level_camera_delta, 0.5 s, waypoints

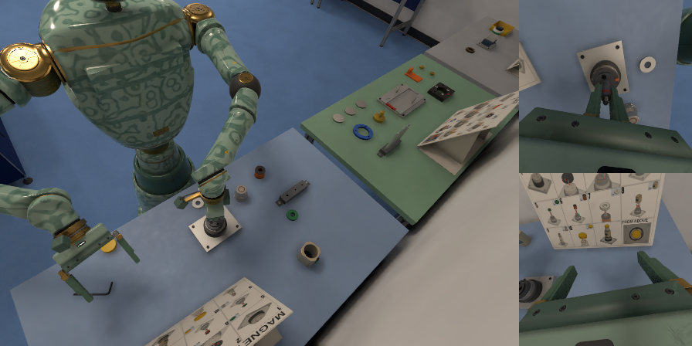R -279 697 154, 61 57 -55, -67 0 -74, 110. L -59 743 351, 0 100 0, -21 0 98, 15. Base. Camera 855, 9 82 56, 99 -10 0

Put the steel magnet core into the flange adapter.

R500500500 L500503500499524500485 B500500500
